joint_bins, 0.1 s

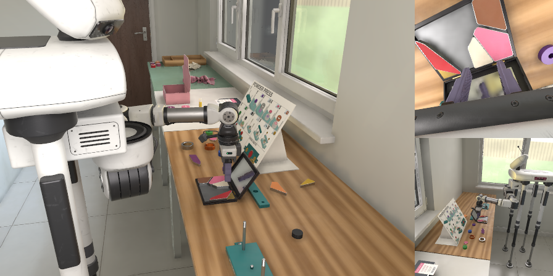R joints -93 91 87 115 87 93 -6, 604 254 50, 0 0 -100, 30 95 0, 45. Torso joints 527. Base. Camera 179 -712 617, 32 87 -38, 94 -34 0

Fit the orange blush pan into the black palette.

135 134 120 120 120 134 150 131 126 128 128 128
